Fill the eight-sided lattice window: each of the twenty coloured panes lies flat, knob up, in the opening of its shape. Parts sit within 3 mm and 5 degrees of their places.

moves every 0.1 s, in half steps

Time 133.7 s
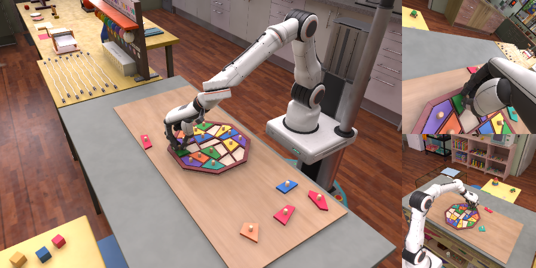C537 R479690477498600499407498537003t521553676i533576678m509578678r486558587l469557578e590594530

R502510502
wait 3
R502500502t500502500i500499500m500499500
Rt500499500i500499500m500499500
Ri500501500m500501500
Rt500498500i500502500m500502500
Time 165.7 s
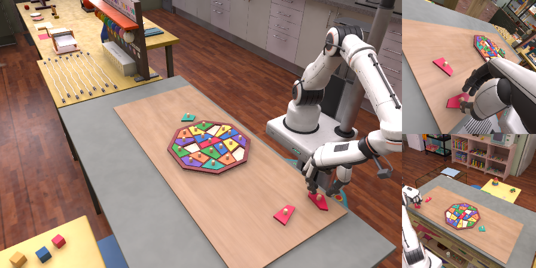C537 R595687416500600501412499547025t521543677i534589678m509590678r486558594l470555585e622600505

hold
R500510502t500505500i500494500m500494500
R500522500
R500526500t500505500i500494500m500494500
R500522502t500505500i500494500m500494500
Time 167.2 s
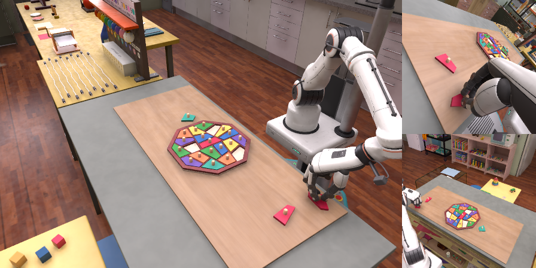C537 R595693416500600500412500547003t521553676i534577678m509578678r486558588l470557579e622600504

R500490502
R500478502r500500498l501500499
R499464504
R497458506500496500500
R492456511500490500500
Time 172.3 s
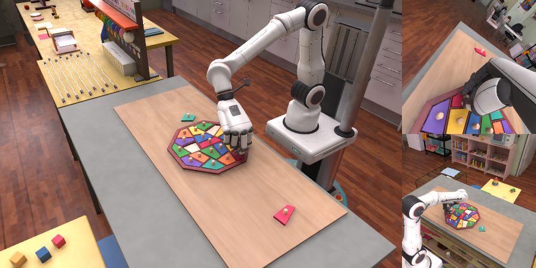C537 R535691474501600500539499408003t521553677i534577678m509578678r486558586l470557578e602588545

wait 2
R502500500t500501500m500499500
R502502500t501500500i500499500m500499500
Rt500499500i500501500m500501500
Rt500498500i500502500m500503500
R502500502t500497500i500503500
R502496502t500496500i500504500m500504500
R500490502t500490500i500510500m500508500r500500503l500500502
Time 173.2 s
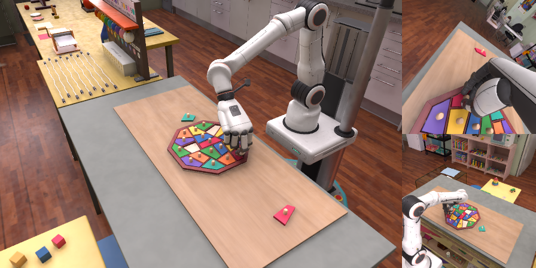C537 R536691474501600500539499408009t521550677i534580678m509581678r486558586l470557578e602588545

R500480500i500510500m500508500r500498504l500499503
R503470496t500496500m500506500r500498504l500498504
R506460491498502500500r500500503l501499503
R513458474498506500500r500500503l501500503
R521464455500510500500
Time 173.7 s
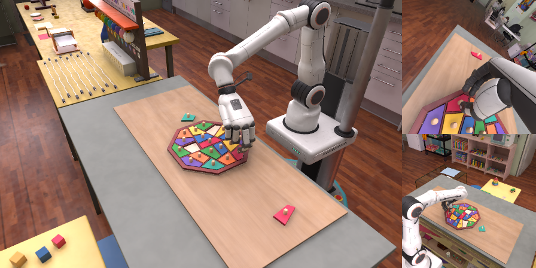C537 R537683471501600499538498407025t521543677i534590678m509589678r486557592l470555583e605587546

R530476430502516500500r500500502
R537486411500520500500l500500501
R545494394498522502500
R548498389498524502500
R551498383498524502500
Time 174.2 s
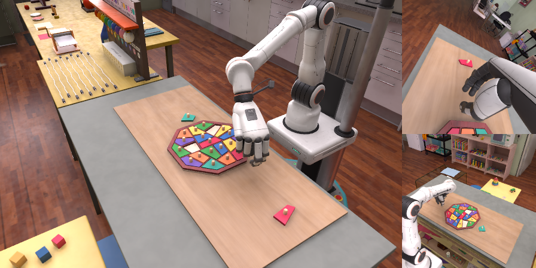C537 R547680447501600501520501402025t521543677i534590678m509589678r486557594l470555585e608587543

R551498383496524501500
R549502383496526501500
R548508387496526501500
R547512395495522503500
R543516404495520503500
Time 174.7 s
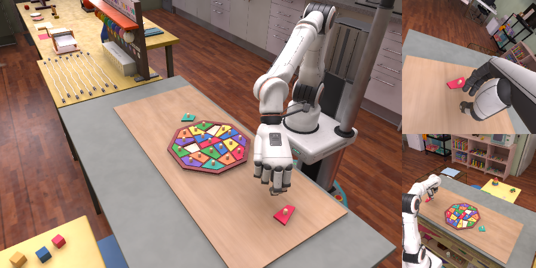C537 R559682416501600502498502400025t521543677i534590678m509589678r486557594l470555585e607589533

R533520425496516501500
R522520449496510501500
R512516472496506501500
R507510487
R502504498498502500500
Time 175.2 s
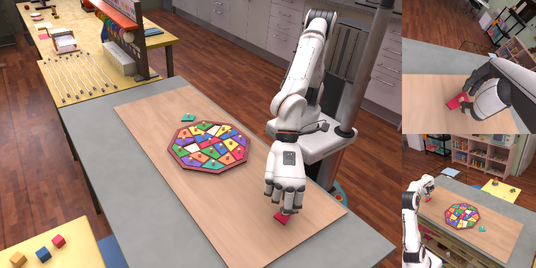C537 R565687403500600501489501401025t521543677i534590678m509589678r486557594l470555585e606591525

hold
hold
hold
R500510502t500505500i500494500m500496500
R500520502
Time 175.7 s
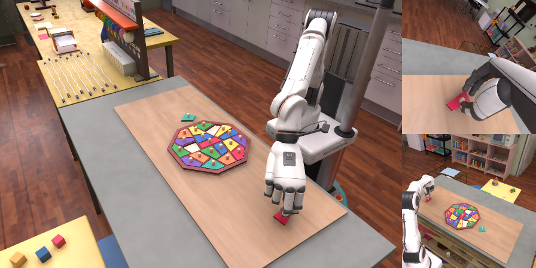C537 R565687403500600500488500401023t521544677i534589679m509589678r486557594l470555585e606591525

R500524502t500505500i500493499m500495500
R500520502t500505500i500493499m500495500
R500514502498500502500t500504500i500494500m500495500
R500506502t500504500m500495500
R501500504t500505500i500495500m500495500
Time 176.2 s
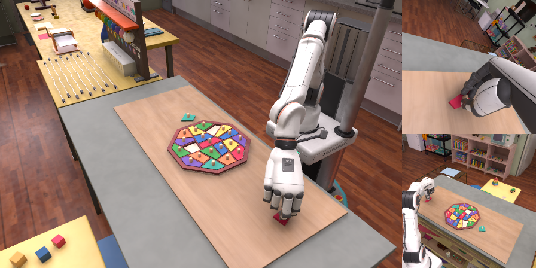C537 R564693403500600500488500401006t521552677i534579678m509580678r486557594l470555585e605592524

Rt500500499i500496500m500495500
Rt500499500i500499500m500499500
Rt501505499i499498499m500499499r500501499l500500499
Rt501507499r500501496l500501497
R500498502r500500496l501500496
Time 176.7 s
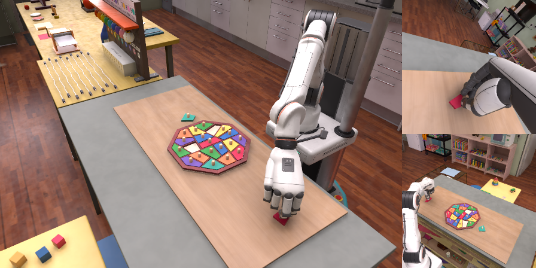C537 R565693403500600499488499401003t521553677i534577678m509578678r486557592l470556584e605592524

Rt500504499r499500496l501501496
Ri499497499m500498499r499501497l501501497
R500490502r500501497
R502478502r500501498l500500498
R499464504
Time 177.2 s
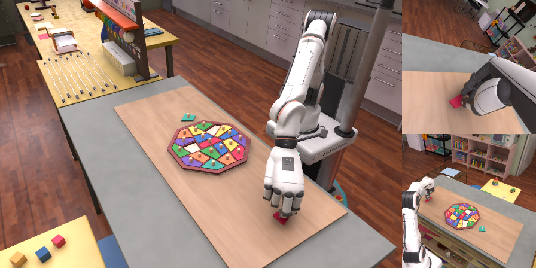C537 R564691403500600499488499401002t521554677i534577678m509578678r486558587l470557579e605592524

R499456508
R493452517
R488456532500498500500
R475468554
R465482575502496498500
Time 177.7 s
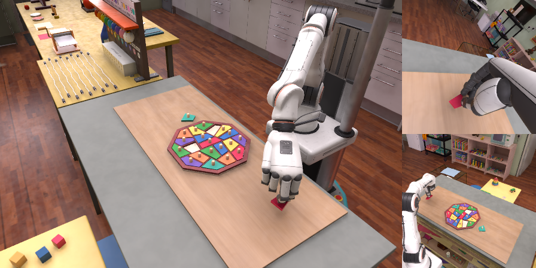C537 R561680410499600499489499401002t521554677i534577678m509578678r486558586l469556578e608589531

R456492593502496498500
R449496608500496500500
R448498612500494500500
R445500616502494500500
R446500614504496501500
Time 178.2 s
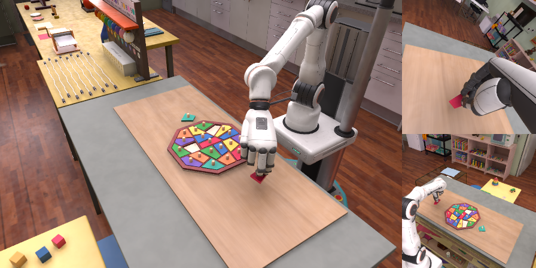C537 R548679437499600498493498400002t521554677i534577678m509578678r486558586l469556578e612586545

R445500616504496499500
R447500616504494499500
R445502618504494501500
R446502614504496501500
R446502614504496499500
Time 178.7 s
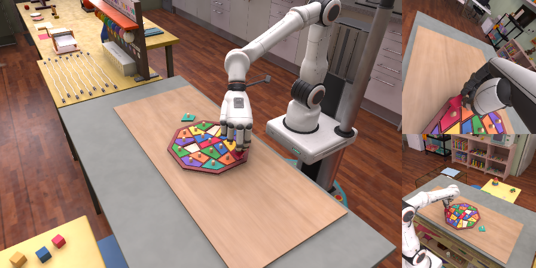C537 R535679465499600498497498400002t521554677i534577678m509578678r486558586l469556578e616586551

R445500618504494499500
R445500618504494499500
R446502612504496501500
R446504612504496501500
R453504599504494499500
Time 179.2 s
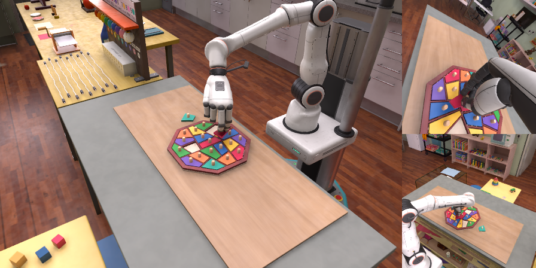C537 R520680498499600498502498400002t521554677i534577678m509578678r486558586l469556578e611586551

R459508588
R470516563504498499500
R480522541
R490526520504498501500
R496526509
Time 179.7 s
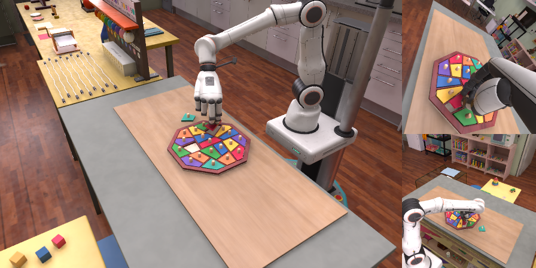C537 R513684513499600499505499400002t521554677i534577678m509578678r486558586l469556578e603587552

R500520502
R502514500
hold
hold
R500498502
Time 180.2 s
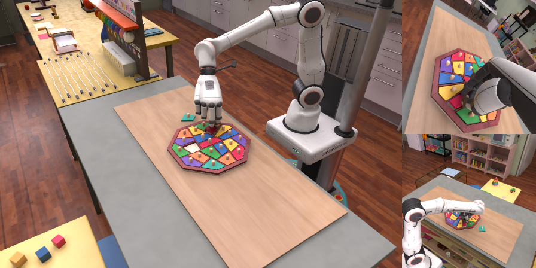C537 R513687513499600500505500400002t521554677i534577678m509578678r486558586l469556578e602587552

hold
hold
R502500500500496500500
R502502502500490500500
R502504502500490500500
R502506500500494500500
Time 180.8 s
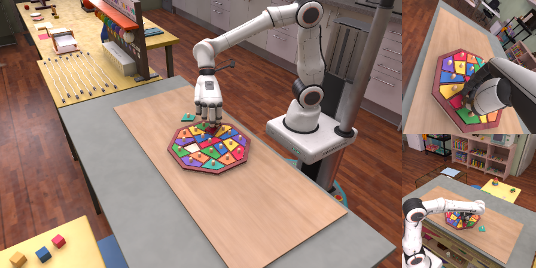C537 R512688513499600500510500400002t521554677i534577678m509578678r486558586l469556578e601588552

R502510500
R502512500
R502510500
R502506500
hold
